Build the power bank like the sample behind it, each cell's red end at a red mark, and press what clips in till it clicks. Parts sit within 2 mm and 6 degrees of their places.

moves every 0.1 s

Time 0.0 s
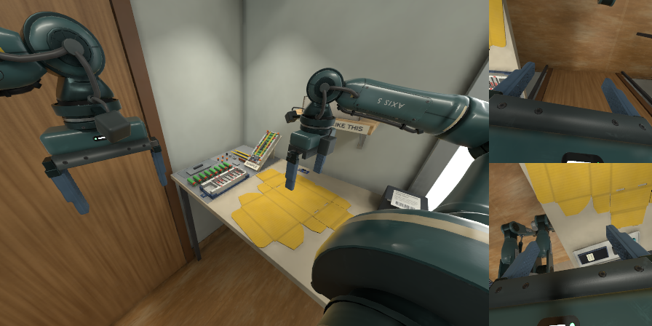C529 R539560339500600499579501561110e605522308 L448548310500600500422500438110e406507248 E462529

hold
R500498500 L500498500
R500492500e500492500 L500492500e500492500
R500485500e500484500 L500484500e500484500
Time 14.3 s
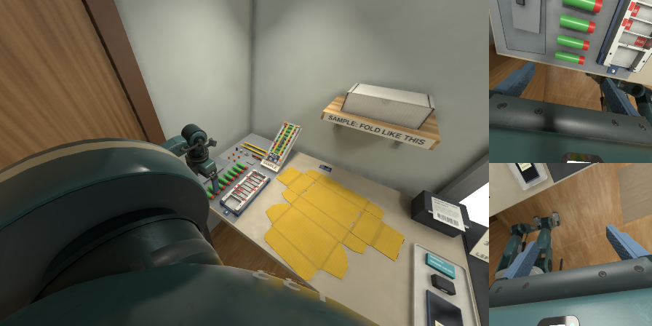C541 R614555202499600500568501426110e589517133 L461622359500600500579500439110e407580309 E547541

hold
L501513501500500500466e495493501
L501526502501500499500e495492500
L500532503
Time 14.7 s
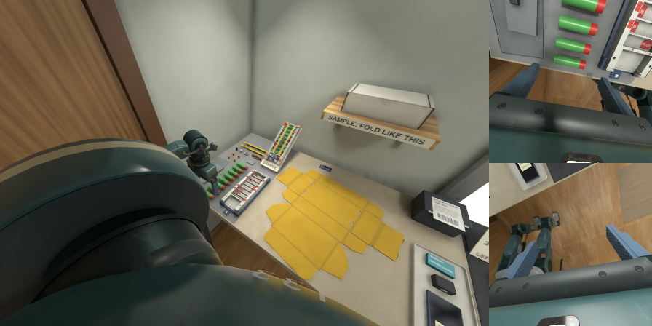C541 R614555202499600500568501426110e589517133 L461629359500600500579500439092e406578309 E547541

L500529503
L500518502
L500506501
hold
hold
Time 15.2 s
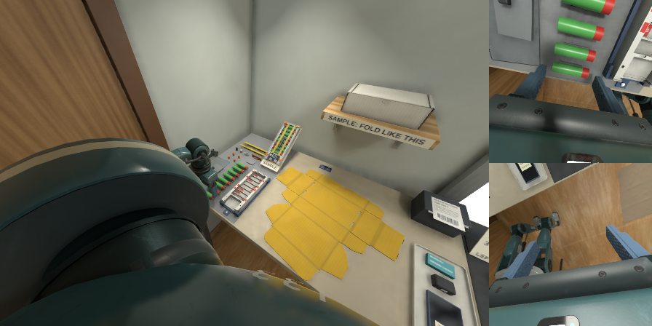C541 R614555202499600500568501426110e589517133 L461635360501600501579500439076e407579308 E547541

L501505499500499500500
L501510499
L500510500
L500507500
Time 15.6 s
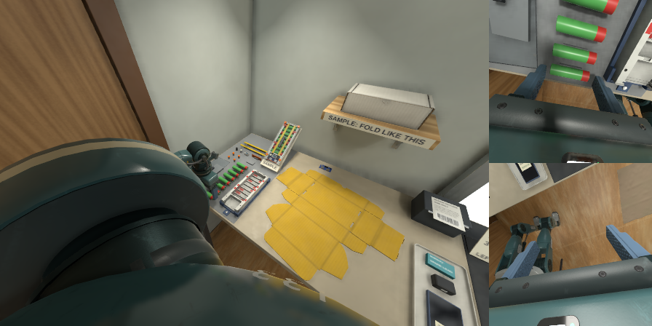C541 R614555202499600500568501427110e589517133 L461638360501600501580500440076e407580308 E547541

L500504500
L500502500
hold
L500500500500500500481
hold
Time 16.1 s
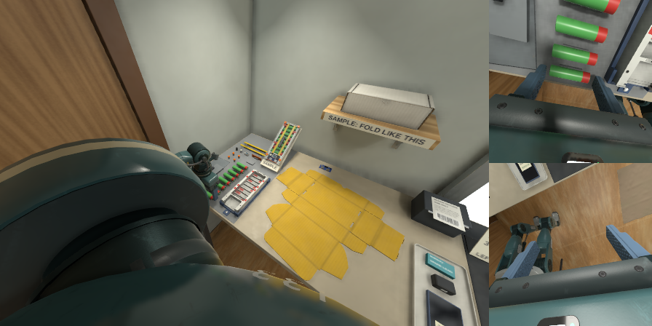C541 R614555202499600500568501426110e589517133 L461639360501600501580500440075e407580308 E547541

hold
hold
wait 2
L501498500500500500492
L505488499
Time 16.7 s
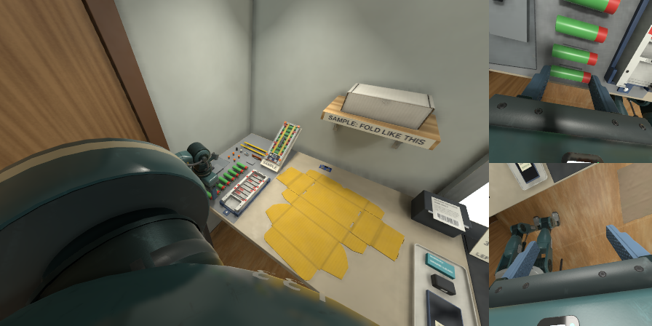C541 R614555202499600500568501426110e589517133 L462639360501600500580500440063e407580308 E547541

L513477498
L528476496
L543481494
L552489494e527505531
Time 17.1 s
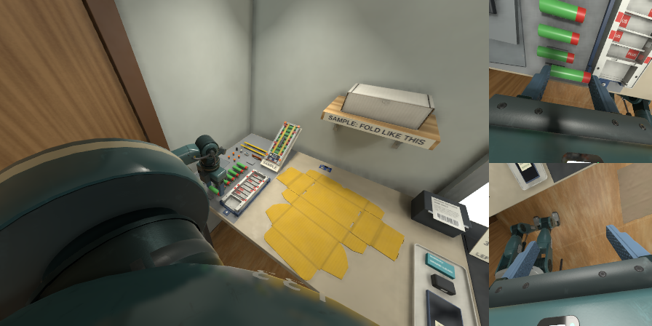C541 R614555202499600500568501426110e589517133 L473631358500600501580500440063e411579315 E547541

L553496494e534512528
L546502494
L535505495
L520503498
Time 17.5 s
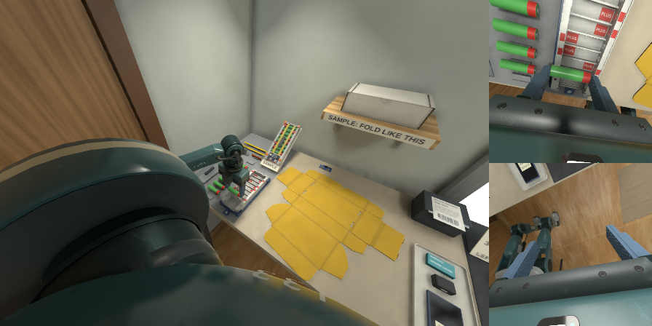C541 R614555202499600500568501427110e589517133 L492630356500600500580500440063e424584324 E547541

L507501499
hold
hold
L501502499499500500500
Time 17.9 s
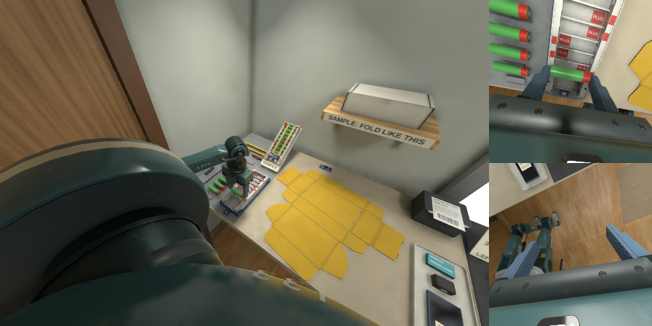C541 R614555202499600500568501426110e589517133 L494631356501600500580500440063e425585325 E547541

L501504499
L501507499
L500509499
L500509499
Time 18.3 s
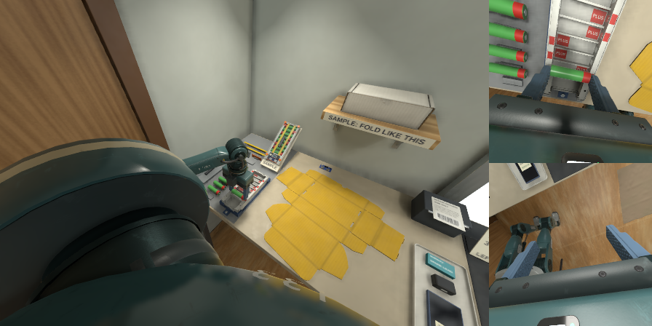C541 R614555202499600500568501426110e589517133 L494633355500600499580499440063e426586324 E547541

L500508500
hold
hold
hold
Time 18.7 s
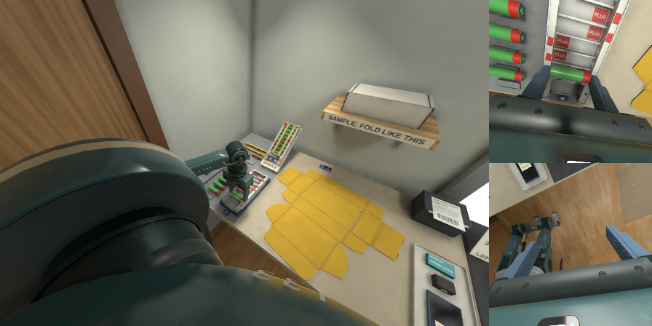C541 R614555202499600500568501426110e589517133 L494635355501600499580499440063e426586324 E547541

L500500500500500500510
L500500500500500500508
hold
hold
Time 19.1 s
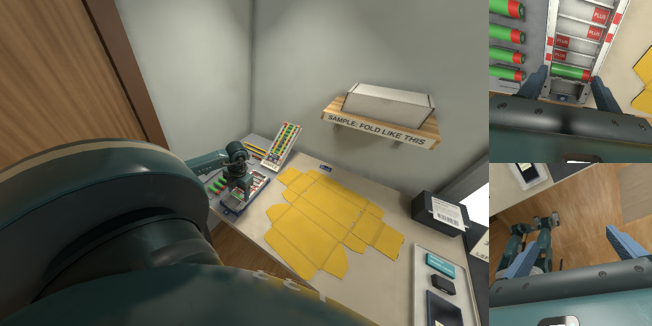C541 R614555202499600500568501426110e589517133 L494635355501600499580499440071e426586324 E547541

L497496502
L491489504
L479488508500500500505
L466494513e477484493
